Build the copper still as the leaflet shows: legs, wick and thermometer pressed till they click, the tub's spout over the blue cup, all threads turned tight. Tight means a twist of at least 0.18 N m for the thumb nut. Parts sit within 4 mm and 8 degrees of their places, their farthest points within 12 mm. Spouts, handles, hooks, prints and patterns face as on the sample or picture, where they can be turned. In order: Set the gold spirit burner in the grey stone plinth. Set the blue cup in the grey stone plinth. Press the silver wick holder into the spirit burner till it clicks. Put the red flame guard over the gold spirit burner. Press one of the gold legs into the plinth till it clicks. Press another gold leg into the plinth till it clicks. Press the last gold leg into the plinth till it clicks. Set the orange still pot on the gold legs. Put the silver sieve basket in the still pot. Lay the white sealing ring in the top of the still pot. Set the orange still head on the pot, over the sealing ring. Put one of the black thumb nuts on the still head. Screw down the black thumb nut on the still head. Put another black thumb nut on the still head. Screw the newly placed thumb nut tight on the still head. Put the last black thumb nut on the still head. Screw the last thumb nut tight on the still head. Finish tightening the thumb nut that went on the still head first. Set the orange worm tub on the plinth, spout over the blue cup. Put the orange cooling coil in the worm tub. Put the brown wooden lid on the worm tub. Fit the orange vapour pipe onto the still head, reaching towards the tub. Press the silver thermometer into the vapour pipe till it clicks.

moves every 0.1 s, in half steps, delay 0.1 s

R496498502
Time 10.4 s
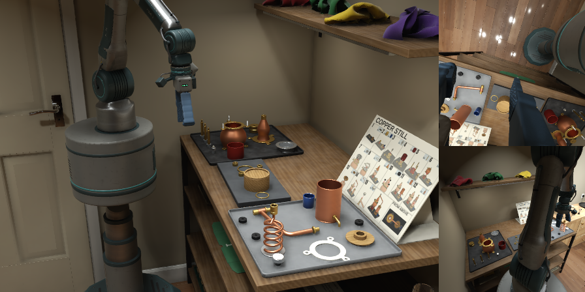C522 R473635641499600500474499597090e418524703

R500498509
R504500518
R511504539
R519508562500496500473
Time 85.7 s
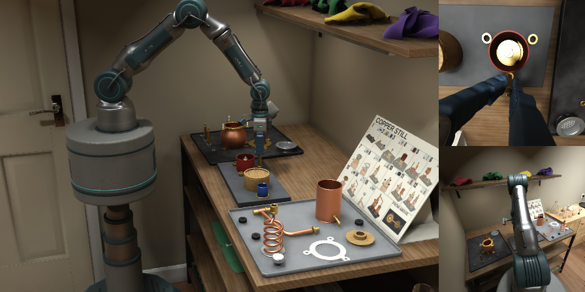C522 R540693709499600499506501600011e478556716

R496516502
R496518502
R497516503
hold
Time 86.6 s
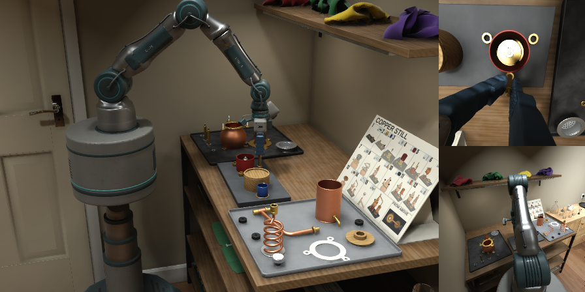C522 R540693709499600499506501600015e478556715

hold
hold
hold
R498490505
R499482507
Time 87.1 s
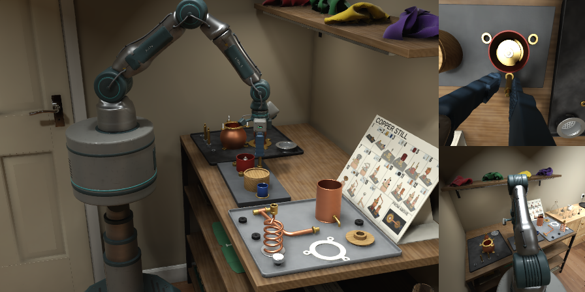C522 R540693709499600499506501600022e478556716

R498470505
R497458503
R495442504
R492434510
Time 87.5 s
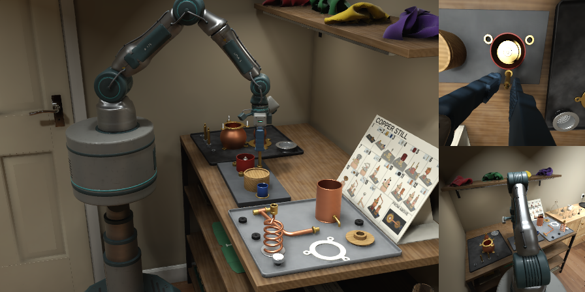C522 R540685710499600499506501600022e474551716

R478436530500502500500
R465446553500504500504
R451458577500510500500
R444470589500514500500
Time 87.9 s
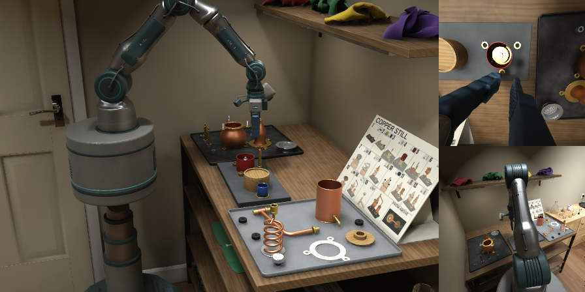C522 R534674720500600499509501600022e465543722

R439480593501516502500
R437484594503516501500
R437488594503516501500
R438492596503518501500
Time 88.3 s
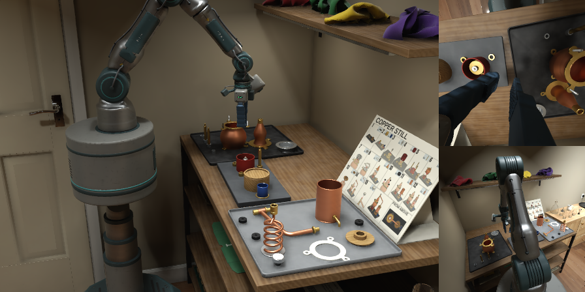C522 R521671739500600499521501598026e456537730

R438496596501518502500
R438498596500518500500
R437500594502516499500
R437500594503516501500
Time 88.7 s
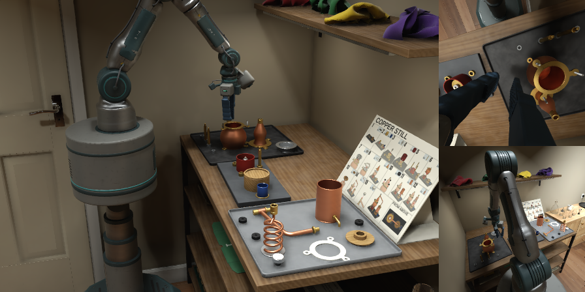C522 R509671759500600499533501594026e449534739

R437502594503518501500
R437506594503518501500
R439510593503516501500
R441514593501516502500
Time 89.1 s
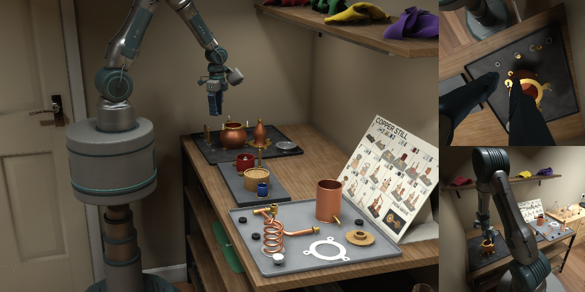C522 R496672778500600499544501590026e444533748

R443524587501514502500
R448532579503510501500
R464542556
R477546532503502501500
